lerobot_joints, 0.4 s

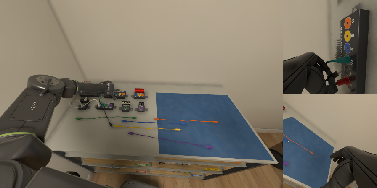R joints 117 113 -92 133 85 -78 20, 344 -419 310, 0 0 -100, 100 1 0, 81, tips 13 -10 103, 18 89 104, 3 90 105, -11 90 102, -24 88 86. L joints 83 43 -122 72 24 -49 52, 646 413 61, 12 69 -71, -99 17 0, 1, tips 15 -28 91, 15 -47 92, 6 -38 52, -9 -36 47, -18 -35 43. Torso joints 800. Base. Head 13 46. Camera 131 18 622, 68 16 -72, 23 -97 0
{"right_j1.pos": 116.6, "right_j2.pos": 113.3, "right_j3.pos": -92.1, "right_j4.pos": 133.1, "right_j5.pos": 85.2, "right_j6.pos": -78.3, "right_j7.pos": 19.8, "right_grip.pos": 100, "right_thumb_x.pos": 12.5, "right_thumb_y.pos": -10.4, "right_thumb_z.pos": 103.3, "right_index_x.pos": 17.7, "right_index_y.pos": 89.0, "right_index_z.pos": 104.3, "right_middle_x.pos": 3.3, "right_middle_y.pos": 89.6, "right_middle_z.pos": 105.3, "right_ring_x.pos": -10.5, "right_ring_y.pos": 89.9, "right_ring_z.pos": 102.2, "right_little_x.pos": -23.7, "right_little_y.pos": 87.9, "right_little_z.pos": 85.7, "left_j1.pos": 82.9, "left_j2.pos": 43.3, "left_j3.pos": -121.6, "left_j4.pos": 72.1, "left_j5.pos": 24.0, "left_j6.pos": -49.1, "left_j7.pos": 51.9, "left_grip.pos": 1, "left_thumb_x.pos": 15.2, "left_thumb_y.pos": -28.5, "left_thumb_z.pos": 90.8, "left_index_x.pos": 15.4, "left_index_y.pos": -46.6, "left_index_z.pos": 92.2, "left_middle_x.pos": 5.6, "left_middle_y.pos": -37.7, "left_middle_z.pos": 52.2, "left_ring_x.pos": -8.7, "left_ring_y.pos": -36.5, "left_ring_z.pos": 46.6, "left_little_x.pos": -18.4, "left_little_y.pos": -35.2, "left_little_z.pos": 42.9, "t1.pos": 800.0, "forward.pos": 0.0, "left.pos": 0.0, "turn_left.pos": 0.0, "pan.pos": 13.5, "tilt.pos": 45.8}

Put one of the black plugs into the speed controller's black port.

{"right_j1.pos": 116.6, "right_j2.pos": 113.3, "right_j3.pos": -92.1, "right_j4.pos": 133.1, "right_j5.pos": 85.2, "right_j6.pos": -78.3, "right_j7.pos": 19.8, "right_grip.pos": 100, "right_thumb_x.pos": 12.5, "right_thumb_y.pos": -10.3, "right_thumb_z.pos": 103.3, "right_index_x.pos": 17.8, "right_index_y.pos": 89.0, "right_index_z.pos": 104.3, "right_middle_x.pos": 3.3, "right_middle_y.pos": 89.6, "right_middle_z.pos": 105.3, "right_ring_x.pos": -10.6, "right_ring_y.pos": 89.9, "right_ring_z.pos": 102.2, "right_little_x.pos": -23.7, "right_little_y.pos": 87.8, "right_little_z.pos": 85.8, "left_j1.pos": 82.9, "left_j2.pos": 43.3, "left_j3.pos": -121.6, "left_j4.pos": 72.0, "left_j5.pos": 24.1, "left_j6.pos": -49.1, "left_j7.pos": 51.9, "left_grip.pos": 0, "left_thumb_x.pos": 15.6, "left_thumb_y.pos": -36.2, "left_thumb_z.pos": 87.1, "left_index_x.pos": 17.0, "left_index_y.pos": -39.0, "left_index_z.pos": 87.9, "left_middle_x.pos": 5.5, "left_middle_y.pos": -37.7, "left_middle_z.pos": 52.1, "left_ring_x.pos": -9.0, "left_ring_y.pos": -35.8, "left_ring_z.pos": 47.1, "left_little_x.pos": -17.8, "left_little_y.pos": -34.4, "left_little_z.pos": 43.6, "t1.pos": 800.0, "forward.pos": 0.0, "left.pos": -0.1, "turn_left.pos": 0.0, "pan.pos": 13.5, "tilt.pos": 45.8}
